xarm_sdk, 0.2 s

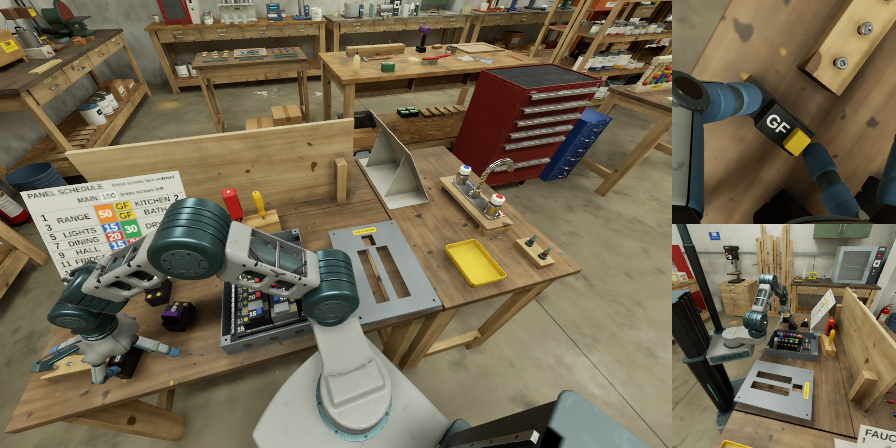R 521 359 68, 18 24 -95, 78 -62 -1, 52, tips 0 -36 157, 124 0 138, 0 35 157, -124 0 138. Base. Head -43 46. Camera -1 108 750, 51 -48 -72, -68 -73 0
arm.set_servo_cartesian([521.4, 359.3, 67.6, -179.5, -17.6, 51.5])
arm.set_gripper_position(275)
arm.move_thumb(0.0, -35.5, 157.3)
arm.move_index(123.9, 0.0, 138.2)
arm.move_middle(0.0, 35.4, 157.3)
arm.move_ring(-124.0, 0.0, 138.2)
base.move(0.0, 0.0, 0.0)
head.move(-43.0, 45.8)

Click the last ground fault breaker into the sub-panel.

arm.set_servo_cartesian([521.5, 359.5, 63.4, -179.5, -17.8, 51.5])
arm.set_gripper_position(277)
arm.move_thumb(0.0, -35.8, 157.4)
arm.move_index(123.3, 0.0, 138.1)
arm.move_middle(0.0, 35.5, 157.3)
arm.move_ring(-123.6, 0.0, 138.2)
base.move(-0.1, 0.0, 0.0)
head.move(-42.9, 45.8)
